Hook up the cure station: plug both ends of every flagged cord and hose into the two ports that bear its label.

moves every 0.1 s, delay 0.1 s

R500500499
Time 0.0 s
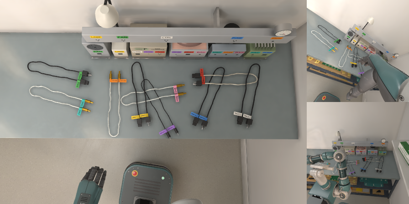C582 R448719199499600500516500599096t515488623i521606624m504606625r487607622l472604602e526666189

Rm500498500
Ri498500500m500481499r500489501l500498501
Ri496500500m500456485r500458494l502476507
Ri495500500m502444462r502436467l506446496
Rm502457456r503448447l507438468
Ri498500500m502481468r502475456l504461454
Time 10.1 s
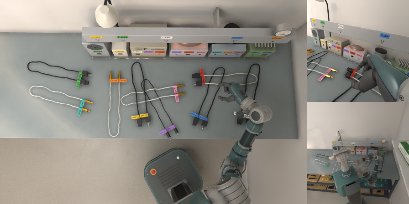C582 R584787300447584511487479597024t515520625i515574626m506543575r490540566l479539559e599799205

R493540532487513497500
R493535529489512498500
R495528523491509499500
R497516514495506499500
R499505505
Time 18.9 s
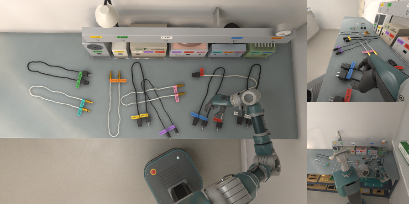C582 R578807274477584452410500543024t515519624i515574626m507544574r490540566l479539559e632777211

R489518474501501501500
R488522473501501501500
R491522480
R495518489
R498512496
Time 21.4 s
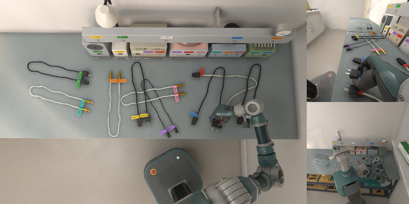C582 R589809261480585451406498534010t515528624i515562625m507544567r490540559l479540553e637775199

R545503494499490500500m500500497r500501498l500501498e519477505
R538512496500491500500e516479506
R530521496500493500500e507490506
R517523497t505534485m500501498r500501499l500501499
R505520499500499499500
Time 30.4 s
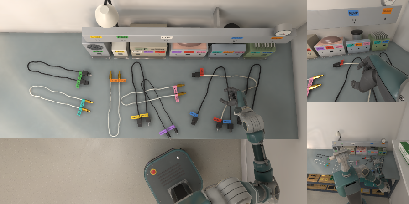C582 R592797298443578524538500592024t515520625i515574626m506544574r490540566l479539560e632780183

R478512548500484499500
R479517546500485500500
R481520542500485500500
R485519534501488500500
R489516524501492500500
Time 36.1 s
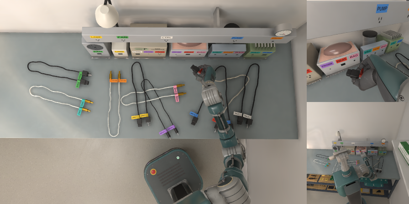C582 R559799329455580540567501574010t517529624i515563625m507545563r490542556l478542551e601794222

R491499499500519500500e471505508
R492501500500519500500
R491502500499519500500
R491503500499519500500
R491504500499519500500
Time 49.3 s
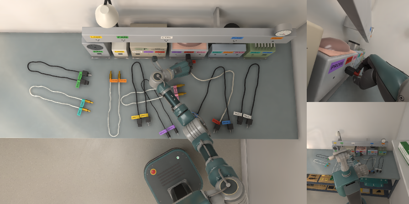C582 R549813344548574547579440514003t516535623i516561624m507543570r490541563l479539557e553779250

R497501508
R497501510
R497502511
R497502512
R497503513
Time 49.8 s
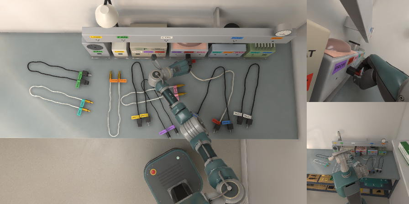C582 R549813345549574546579439512004t515535623i515564625m507543570r490541563l479539557e549775252

R497504513
R497504513
R497505513
R498504512
R503501507
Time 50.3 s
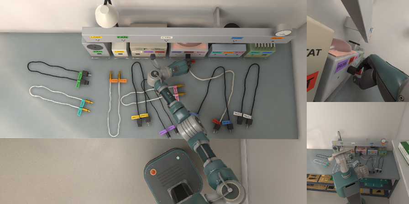C582 R547813345550573546579439511006t515535623i514568625m507543570r490541563l479539557e545772254

R507497502
R507497499
R504498497
R502499497
hold
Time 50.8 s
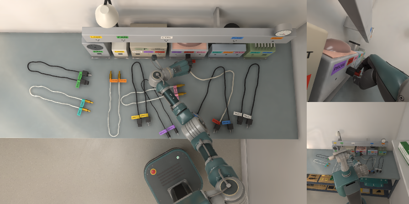C582 R549812345548574547579440513003t515535623i515562624m507543570r490541563l479539557e552778251

hold
hold
hold
hold
hold
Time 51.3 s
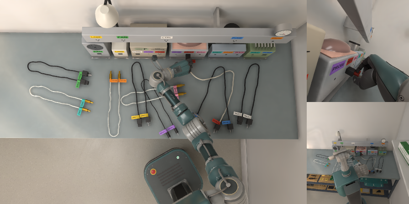C582 R549812345548574547579440514002t516535623i516561624m507543570r490541563l479539557e553779250

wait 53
Rt500499500i500501500m500500501
Rt500495501i500503501m500500502r500500502l500500502
Rt500493501i499506501
R499499498t500493501i499506501m500500502r500500502
R495491492501499502500t500493501i499509501m500500502r500500502l500500501
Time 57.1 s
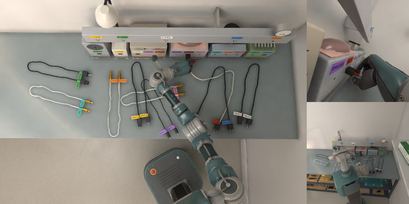C582 R549812344548574547579440514007t515531624i516562625m507543572r490541564l478539558e553779250

R491481484503497505500i499508501
R491478477505496509500i500503500r500499501
R494479474507496513500l501500501e522519482
R497480473507499515500
R499480474506504516500i500499500
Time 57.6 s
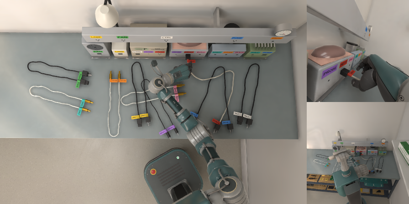C582 R545805336536576554585450514017t515524625i515570625m507543574r490540566l478539559e560787243

R499484474505508516500
R500489475504510515500
R501495475504510515500
R501498475505511514500
R502500474505511514500
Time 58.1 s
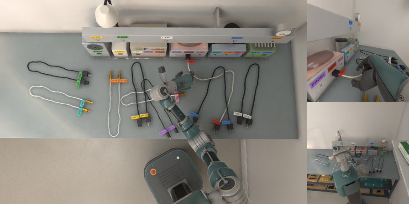C582 R545798323520579558597476499017t515524625i515569625m507543574r490540566l479539560e561792235

R501500475506511513500
R500500479505509511500
R500499484504507508500
R500499491502504504500
hold
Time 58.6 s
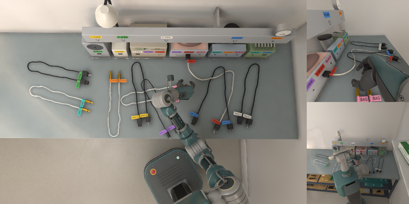C582 R545798312513577563598499481017t515524625i515569625m507543574r490540566l479539560e557796226

hold
hold
R500499499501500500500
hold
R501499499 B500501501
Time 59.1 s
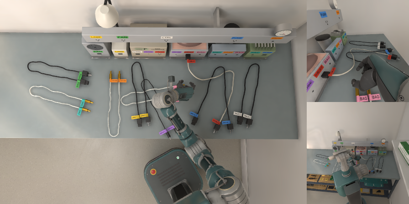C582 R545798312513576563598500479017t515524625i515569625m507543574r490540566l479539560e557796225

R503499499500501500500 B500501502
R504499498e504500503 B500500504
R505499498500501500500e505500503 B500500505
R506500499500501500500 B500500506
R507500499500501500500 B500500507
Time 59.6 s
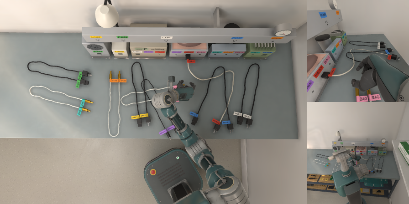C582 R545798312513576563598500479017t515524625i515569625m507543574r490540566l479539560e558796226

R508499498500502500500 B500500508
R509499498500502500500 B500500509
R510499499500502500500 B500500510
R511499499500502500500 B500500511
R512499499500502500500 B500500512
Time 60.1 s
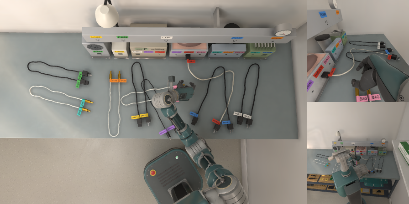C582 R545798312513577563598501479017t515524625i515569625m507543574r490540566l479539560e558797226

R514500498500503500500 B500500513
R515500498500503500500 B500500514
R515499498500503499500 B500500515
R516499499500503499500 B500500516
R517499499501504500500 B500500517
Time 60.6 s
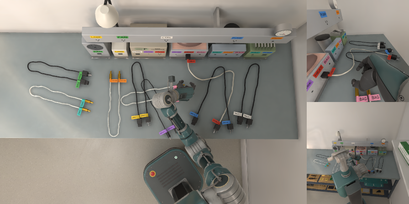C582 R545798311513577563598500479017t515524625i515569625m507543574r490540566l479539560e558797226

R518499499501504500500 B500500517
R519499498500504500500 B500500518
R520500498500504500500 B500500519
R520499498500504500500 B500501520
R521499498500504500500 B500501520
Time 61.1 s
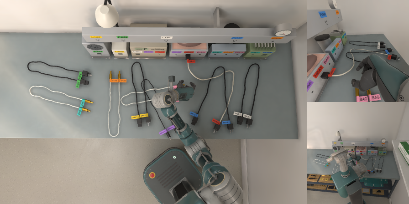C582 R545798312513577563598500479017t515524625i515569625m507543574r490540566l479539560e557798227

R522499498500504500500e506502497 B500500521
R523500498500504500500 B500500522
R523500499500505500500 B500500522
R524499498500505499500 B500500522
R524499498500505499500 B500500523
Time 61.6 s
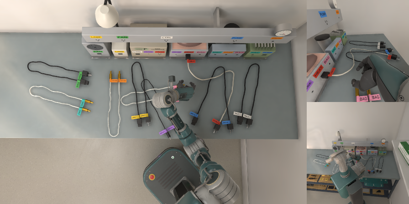C582 R545798312513577563598500479017t515524625i515569625m507543574r490540566l479539560e556799226

R525499498501505500500 B500500524
R525499498501505500500 B500500524
R525499498500505500500 B500500524
R525499498500505500500 B500500525
R526500498500505500500 B500501525
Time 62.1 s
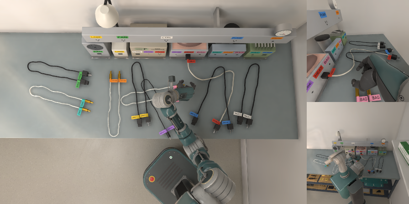C582 R545798312513577563598500479017t515524625i515569625m507543574r490540566l479539560e555800226

R526500498500505500500 B500501525
R526499498500505500500 B500500525
R527499498500505500500 B500500525
R528499499500505500500 B500500525
R527499498500505499500 B500500525
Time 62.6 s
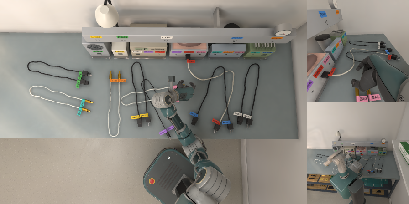C582 R545798312513577563598501479017t515524625i515569625m507543574r490540566l479539560e555801226

R526499497500505499500 B500500526
R526499498500506500500 B500500526
R526500498500506500500 B500500525
R526500498500505500500 B500500525
R526499498501505500500e514499499 B500501525
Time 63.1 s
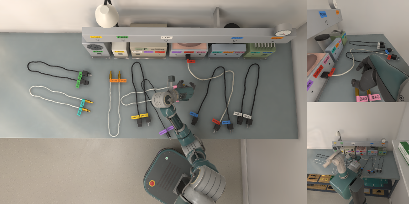C582 R545798312513577563598500479017t515524625i515569625m507543574r490540566l479539560e553801226

R526499498501505500500 B500501524
R526499498500505500500 B500500524
R525499498500505500500 B500500524
R525499499500505500500 B500500524
R524500498500505500500 B500500522
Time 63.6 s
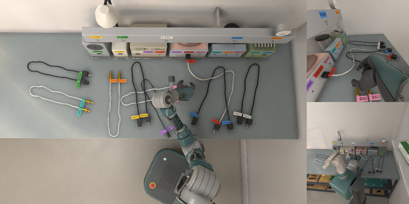C582 R545798312513576563598501479017t515524625i515569625m507543574r490540566l479539560e553801225

R523500497500504499500e512499499 B500500522
R523499498500504499500e513499500 B500500522
R523499499500504500500e510499500 B500500521
R522499498500504500500e508500499 B500500520
R521499498500504500500e508500498 B500500520
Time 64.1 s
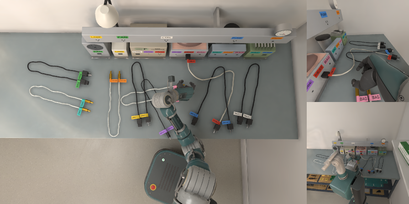C582 R545798312513577563598500480017t515524625i515569625m507543574r490540566l479539560e554801225

R520499498500504500500e507499498 B500500520
R519500499500504500500e507499498 B500501519
R519500499500504500500e507499499 B500501517
R518499498501504500500e507500499 B500500517
R517499498501503500500 B500500516
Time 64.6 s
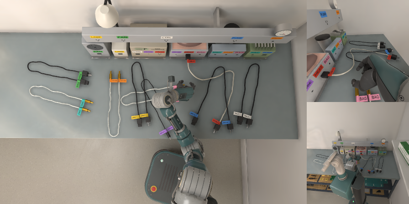C582 R545798311513577563598500479017t515524625i515569625m507543574r490540566l479539560e553800225

R516500499500503500500 B500500515
R515500499500503500500 B500500514
R514499499500503500500 B500500514
R513499499500503500500 B500500513
R512499499 B500500511
